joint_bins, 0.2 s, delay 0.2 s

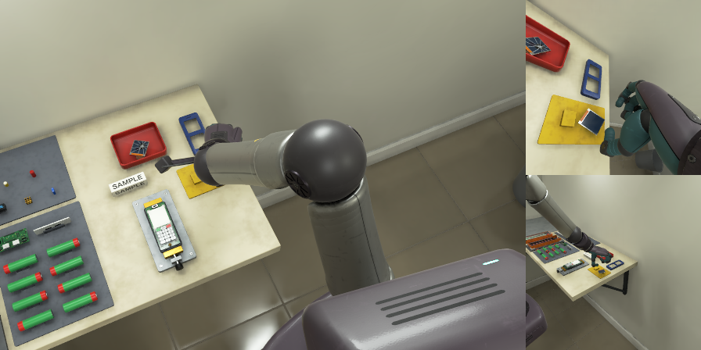R joints -11 25 -2 116 -80 30 107, 533 -19 59, 3 -15 -99, 85 -51 10, 26, tips 17 19 106, 16 75 108, 7 44 74, -10 40 66, -22 39 59. Torso joints 647. Base. Camera -17 304 1089, 39 -31 -87, -58 -81 3

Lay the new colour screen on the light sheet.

127 129 128 128 126 128 130 68 128 128 128 128 128 128 128 128 128 128 128 128 128 128 128 128 128 128 128
